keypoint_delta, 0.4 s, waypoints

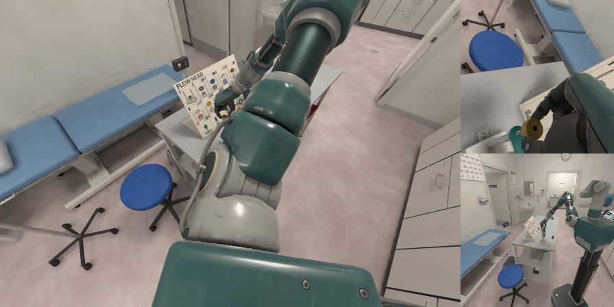R -27 467 523, -1 100 -1, -100 -1 4, 11, tips 15 28 124, 15 63 125, 7 45 62, -11 42 56, -22 42 51. Base. Head -83 55. Camera 1514, 0 82 57, 100 0 0

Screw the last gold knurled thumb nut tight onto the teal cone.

R498500500489500500511500500t501511497i502489497m500499501r501499500l501499500 B500499499
